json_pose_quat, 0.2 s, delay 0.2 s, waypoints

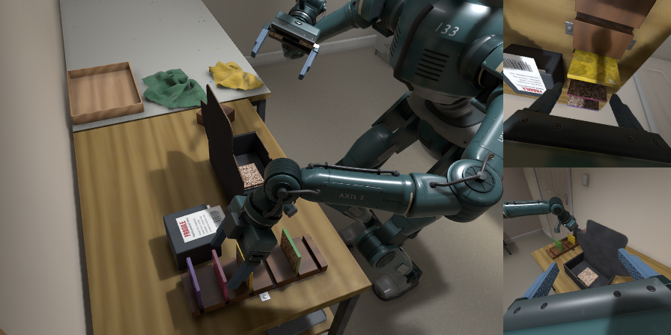R 438 -88 278, 70 63 -35, 71 -65 27, 110. L 694 246 85, 50 -1 -87, 2 100 1, 88. Base. Camera 819 634 725, -29 -66 -70, -92 38 3
{"right": {"position": [0.438, -0.088, 0.278], "rotation": [0.125, -0.717, -0.401, -0.556], "gripper": 0.110}, "left": {"position": [0.694, 0.246, 0.085], "rotation": [0.257, 0.013, 0.966, 0.001], "gripper": 0.088}, "base": [0.000, 0.000, 0.000]}

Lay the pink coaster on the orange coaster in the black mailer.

{"left": {"position": [0.698, 0.247, 0.059], "rotation": [0.257, 0.009, 0.966, 0.002], "gripper": 0.070}, "base": [0.000, 0.000, 0.001]}
